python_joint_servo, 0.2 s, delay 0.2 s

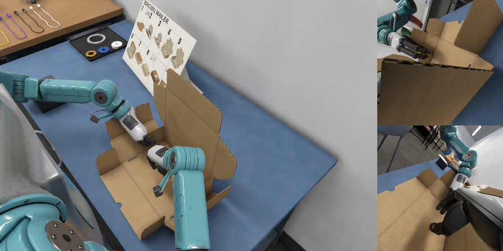R joints 30 23 -47 109 57 -70 -35, 370 -9 882, 7 10 -99, 5 99 10, 36, tips 14 21 124, 22 73 126, 4 71 125. L joints 25 43 -46 109 61 -49 -63, 424 136 845, 43 -3 -90, 7 100 0, 0, tips 14 -38 124, 22 -50 125, 2 -50 125. Torso joints 355. Base. Camera 120 -423 1597, 45 51 -73, 76 -65 0
right.servo_j([0.528, 0.410, -0.821, 1.911, 0.987, -1.218, -0.611])
right.gripper.move(0.036)
right.move_thumb(0.014, 0.021, 0.124)
right.move_index(0.022, 0.073, 0.126)
right.move_middle(0.004, 0.071, 0.125)
left.servo_j([0.442, 0.755, -0.797, 1.907, 1.057, -0.864, -1.094])
left.gripper.move(0.000)
left.move_thumb(0.014, -0.038, 0.124)
left.move_index(0.022, -0.050, 0.125)
left.move_middle(0.002, -0.050, 0.125)
torso.move(0.355)
base.move(0.000, 0.000, 0.000)

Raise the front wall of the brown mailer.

right.servo_j([0.282, 0.698, -0.709, 2.341, 0.957, -1.061, -0.612])
right.gripper.move(0.035)
right.move_thumb(0.015, 0.022, 0.124)
right.move_index(0.022, 0.072, 0.126)
left.servo_j([0.442, 0.749, -0.802, 1.888, 1.060, -0.867, -1.095])
left.move_thumb(0.022, -0.069, 0.109)
left.move_index(0.019, -0.033, 0.116)
left.move_middle(0.005, -0.040, 0.120)
